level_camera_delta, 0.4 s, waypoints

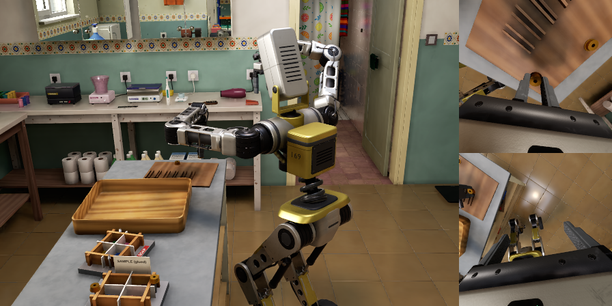R 151 468 2060, 0 100 0, 75 0 66, 110. L -153 741 1976, 0 100 1, -32 -1 95, 23. Base. Camera 831, -1 35 94, 100 3 0

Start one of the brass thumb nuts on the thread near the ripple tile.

R500500500 L459483363500460499490 B500500500
